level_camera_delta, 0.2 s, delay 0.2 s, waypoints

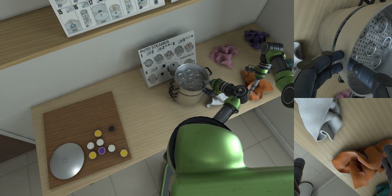R 614 951 564, 1 100 7, 21 -7 97, 126, tips 0 -75 146, 12 74 147, -12 74 147. L 314 928 502, -32 88 36, -59 -48 65, 0, tips 0 10 144, 12 -6 146, -12 -6 146. Base. Camera 1131, -4 90 43, 100 5 0

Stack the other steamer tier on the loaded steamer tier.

R499500500500500500500 L500512500501500501500t500473483i500522488m500520489 B500500500
